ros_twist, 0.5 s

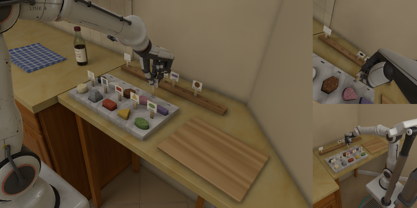R 669 30 112, 8 0 -100, 100 -4 8, 0, tips 21 55 176, 33 76 178, 8 77 177, -14 60 80, -31 59 72. Base. Camera -27 -471 604, 67 46 -58, 59 -80 4

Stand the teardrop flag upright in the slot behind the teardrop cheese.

twist: {linear: {x: -0.003, y: -0.001, z: -0.025}, angular: {x: 0.01, y: -0.03, z: -0.06}}
gripper: {position: 0.000}
thumb: {thumb_x: 0.000, thumb_y: 0.000, thumb_z: 0.000}
index: {index_x: 0.000, index_y: 0.000, index_z: 0.000}
middle: {middle_x: 0.000, middle_y: 0.000, middle_z: 0.000}
ring: {ring_x: 0.000, ring_y: 0.000, ring_z: 0.000}
little: {little_x: 0.000, little_y: 0.000, little_z: 0.000}
cmd_vel: {linear: {x: 0.000, y: 0.000}, angular: {z: 0.000}}
